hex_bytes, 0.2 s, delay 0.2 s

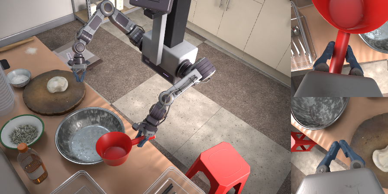R -310 995 1025, 4 78 -62, -100 6 1, 0. L 29 995 634, -42 85 -32, -36 17 92, 22. Base. Camera 1897, 4 74 68, 100 -6 0

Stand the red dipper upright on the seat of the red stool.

800800800800800800FFF7D07D57EB7C37DA795FFF800800800
